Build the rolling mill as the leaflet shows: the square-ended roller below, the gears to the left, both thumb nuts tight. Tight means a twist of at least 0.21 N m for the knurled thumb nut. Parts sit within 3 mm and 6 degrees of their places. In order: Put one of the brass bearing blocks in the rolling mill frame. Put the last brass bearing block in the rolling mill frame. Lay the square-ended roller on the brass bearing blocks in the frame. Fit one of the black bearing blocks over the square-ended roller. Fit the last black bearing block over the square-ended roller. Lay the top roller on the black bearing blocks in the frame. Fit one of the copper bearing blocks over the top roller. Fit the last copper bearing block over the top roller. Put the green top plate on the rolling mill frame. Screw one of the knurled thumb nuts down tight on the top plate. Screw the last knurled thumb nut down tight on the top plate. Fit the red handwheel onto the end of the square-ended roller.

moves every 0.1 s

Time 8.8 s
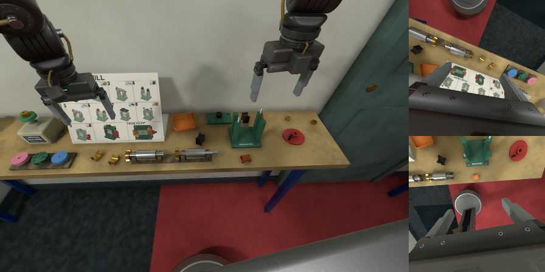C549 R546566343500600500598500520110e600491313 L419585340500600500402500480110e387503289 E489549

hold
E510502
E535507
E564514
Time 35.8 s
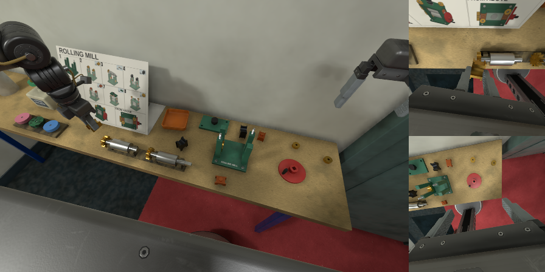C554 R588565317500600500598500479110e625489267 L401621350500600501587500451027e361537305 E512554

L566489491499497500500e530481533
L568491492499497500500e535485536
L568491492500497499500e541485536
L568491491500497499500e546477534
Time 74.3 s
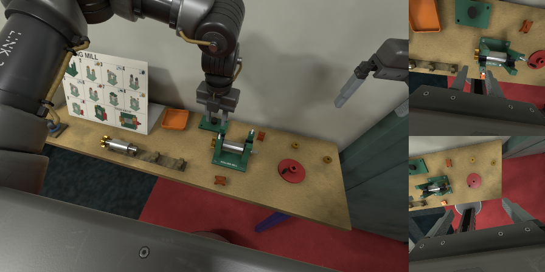C554 R587565317500600500598500479110e625489267 L507605343500600500591500459043e451515339 E512554

L444495502500524500500
L437508502500527500504
L435515502499529501500e443504499
L435516502500530501504e442504495
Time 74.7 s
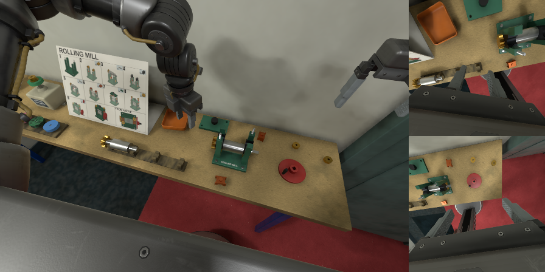C554 R588565317500600500598500479110e625489267 L482608343500600500569500427051e429514339 E512554

L435515501500529500500e441506491
L435515501500529500504
L435515501500530500500
L434516502500530501504
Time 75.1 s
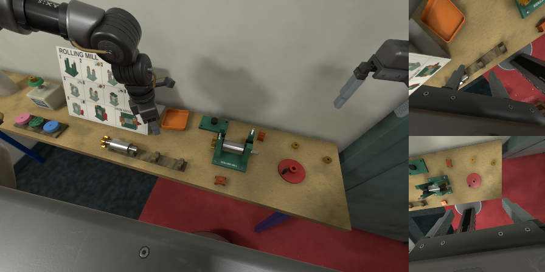C554 R588565317500600500598500479110e625489267 L455614344501600500533500406059e403518334 E512554

L435515502500529501500
L436515502500529501503e446512472
L440514501500528500500
L444513501500526500500
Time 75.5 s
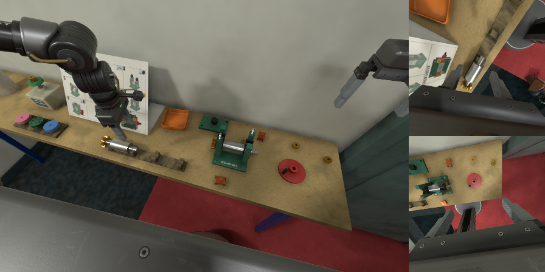C554 R588565317500600500598500479110e625489267 L429620344501600500493500400062e381524322 E512554

L453513501500521501500e466520476
L463516501500517501500e475521482
L477521501500511501500
L490524501500505500503
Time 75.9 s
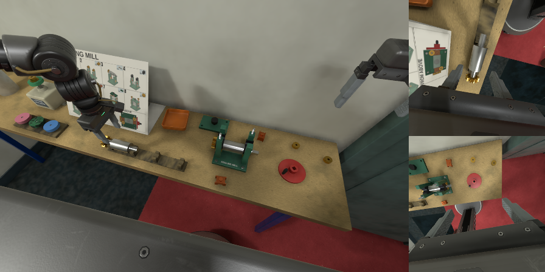C554 R588565317500600500598500479110e626489267 L415628345500600500472500404062e370532314 E512554

L498521501500502500500
L500515500
L500508500
Le499505500
